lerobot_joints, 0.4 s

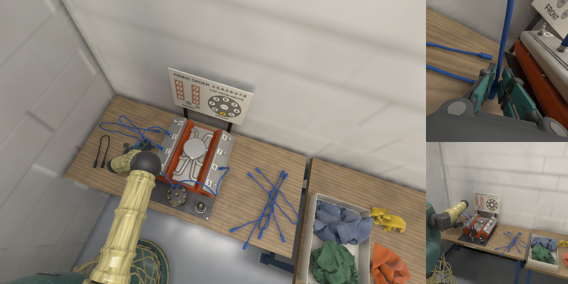R joints 86 5 38 83 32 87 130, 854 -84 53, 78 -52 -34, -46 -85 26, 15. Torso joints 816. Base. Camera 368 -474 1303, 40 -2 -91, 10 -99 6
{"j1.pos": 85.5, "j2.pos": 4.9, "j3.pos": 37.8, "j4.pos": 83.2, "j5.pos": 32.2, "j6.pos": 87.4, "j7.pos": 130.2, "grip.pos": 14, "t1.pos": 815.6, "forward.pos": 0.0, "left.pos": 0.0, "turn_left.pos": 0.0}

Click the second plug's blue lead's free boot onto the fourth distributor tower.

{"j1.pos": 88.6, "j2.pos": 4.6, "j3.pos": 39.5, "j4.pos": 88.8, "j5.pos": 33.5, "j6.pos": 90.0, "j7.pos": 130.5, "grip.pos": 0, "t1.pos": 817.8, "forward.pos": 0.0, "left.pos": 0.0, "turn_left.pos": 0.0}
